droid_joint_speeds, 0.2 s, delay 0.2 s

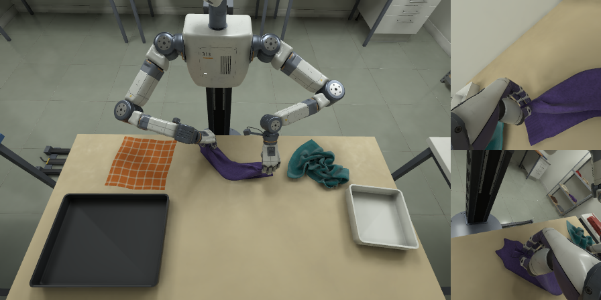R joints 49 34 -63 109 92 -85 -63, 376 -56 57, 0 -1 -100, -63 78 -1, 4, tips 17 42 121, 21 61 125, 4 61 124, -12 57 122, -28 60 109. L joints 55 58 -74 124 32 -75 74, 499 219 58, 0 0 -100, -100 -9 0, 2, tips 16 -43 122, 21 -60 125, 4 -59 125, -12 -55 122, -28 -57 109. Torso joints 681. Base. Camera 1002 24 992, -54 1 -84, 0 100 2

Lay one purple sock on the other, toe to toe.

[-0.15, 0.00, -0.08, 0.03, -0.15, 0.13, -0.03, 1.00, 0.000, 0.000, 0.000, 0.000, 0.000, 0.000, 0.000, 0.000, 0.000, 0.000, 0.000, 0.000, 0.000, 0.000, 0.000, -0.17, 0.06, -0.06, 0.00, -0.20, 0.13, 0.09, 1.00, 0.000, 0.000, 0.000, 0.000, 0.000, 0.000, 0.000, 0.000, 0.000, 0.000, 0.000, 0.000, 0.000, 0.000, 0.000, 0.000, 0.000, 0.000, 0.00]
